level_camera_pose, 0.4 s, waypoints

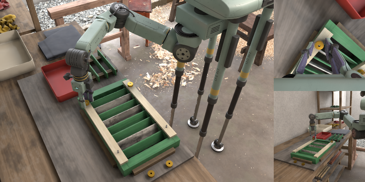R -235 879 820, 0 100 0, 38 0 93, 35. Base. Camera 981, 0 71 71, 100 0 0
R441720455500600500538500593035 B500500500

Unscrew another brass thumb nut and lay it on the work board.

R441720455500600500597500524000
